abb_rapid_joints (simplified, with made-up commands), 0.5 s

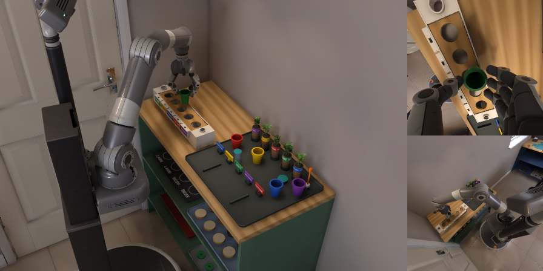R joints -41 35 12 79 -31 77 46, 484 473 163, 4 0 -100, 97 -23 4, 51, tips 0 -38 176, 30 32 177, 0 37 178, -30 32 177. Torso joints 741. Base. Camera -47 -1231 1309, 27 73 -62, 94 -35 0
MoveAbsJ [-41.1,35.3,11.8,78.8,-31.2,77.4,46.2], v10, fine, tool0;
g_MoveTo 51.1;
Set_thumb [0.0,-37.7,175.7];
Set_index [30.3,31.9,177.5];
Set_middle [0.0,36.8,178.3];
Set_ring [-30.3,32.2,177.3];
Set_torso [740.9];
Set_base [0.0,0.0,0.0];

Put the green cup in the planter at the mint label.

MoveAbsJ [-49.4,45.2,15.0,62.7,-37.5,85.4,32.1], v300, fine, tool0;
g_MoveTo 35.8;
Set_thumb [0.0,-32.7,174.8];
Set_index [30.3,30.9,177.5];
Set_middle [0.0,31.8,177.3];
Set_ring [-30.3,31.2,177.3];
